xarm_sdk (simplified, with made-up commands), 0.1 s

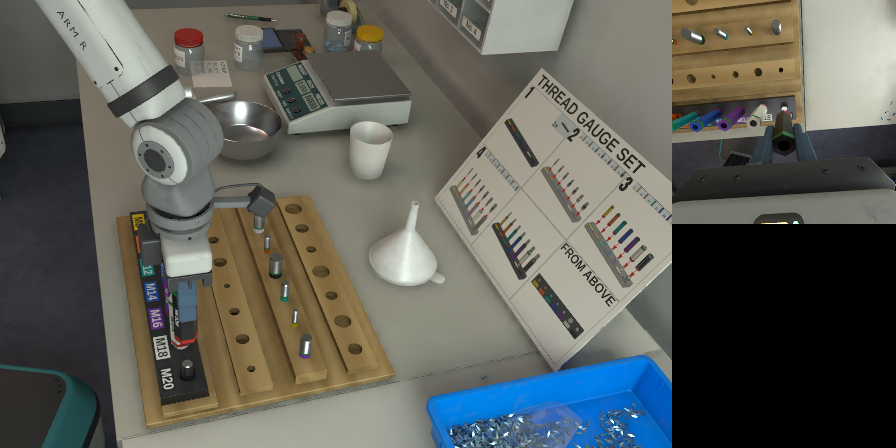R 544 -182 171, 0 0 -100, 37 -93 0, 26. Base. Camera 694 -756 782, 2 77 -63, 99 6 10
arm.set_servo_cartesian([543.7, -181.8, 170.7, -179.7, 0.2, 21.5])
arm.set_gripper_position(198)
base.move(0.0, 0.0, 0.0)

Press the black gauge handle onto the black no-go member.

arm.set_servo_cartesian([542.8, -182.6, 135.4, -180.0, 0.2, 21.4])
arm.set_gripper_position(0)
